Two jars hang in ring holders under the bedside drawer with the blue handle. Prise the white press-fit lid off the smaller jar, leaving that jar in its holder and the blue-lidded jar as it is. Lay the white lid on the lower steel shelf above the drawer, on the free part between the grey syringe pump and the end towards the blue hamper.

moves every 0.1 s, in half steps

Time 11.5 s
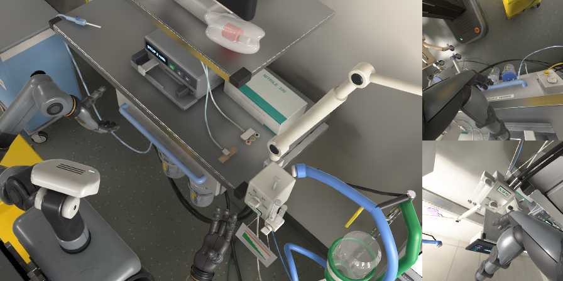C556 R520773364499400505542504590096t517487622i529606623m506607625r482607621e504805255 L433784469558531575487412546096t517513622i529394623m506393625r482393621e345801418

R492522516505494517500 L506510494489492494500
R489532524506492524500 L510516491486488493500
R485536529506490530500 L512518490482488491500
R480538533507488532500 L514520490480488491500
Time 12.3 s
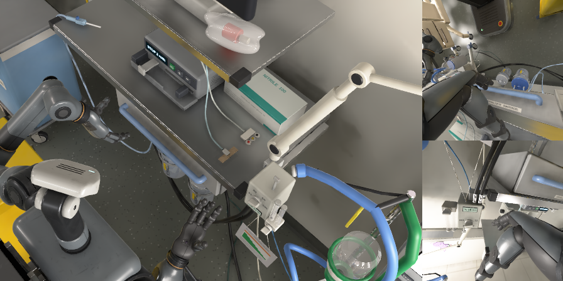C556 R513789377541409499523510597096t517487622i529606623m506607625r482607621e494821267 L438793465549545575468430563096t517513622i529394623m506393625r482393621e347803418

R474542537501484532500 L516526486481488493500
R474544535499484532500 L516526486481490493500
R474546535497484531500 L516526486481490493500
R476548538497484531500 L516528486481490493500
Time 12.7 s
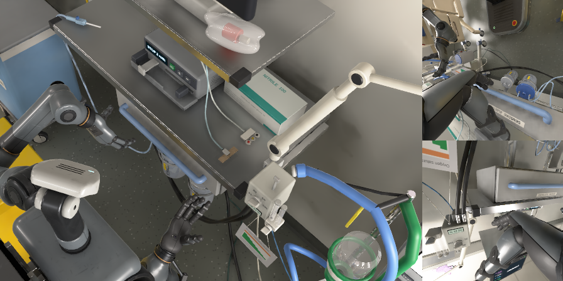C556 R508799385562421506509514599096t517487622i529606623m506607625r482607621e488825272 L442799462545553572459441569096t517513622i529394623m506393625r482393621e349805417

R476550538497484531500 L516528485483490494500
R474554537495482530500e471512515 L518530485483490494500
R474554537495482530500e474510514 L517530487483492494500
R474558537493482531500 L517530487483492494500
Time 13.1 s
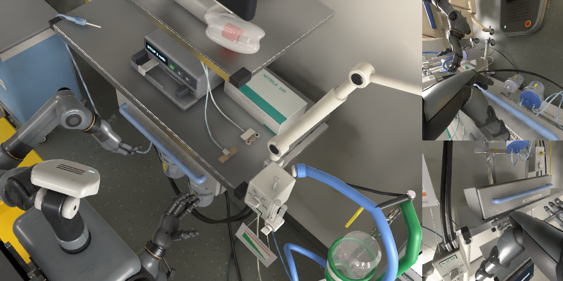C556 R503812393576438516493517598096t517487622i529606623m506607625r482607621e483828276 L445806459542560568451452573096t517513622i529394623m506393625r482393621e350808416

R473560539493482531500 L518532485483490494500
R473562539493482531500 L519532483485490495500
R475560540495482530500 L518532485485492495500
R473560539495482530500 L518532485484492492500
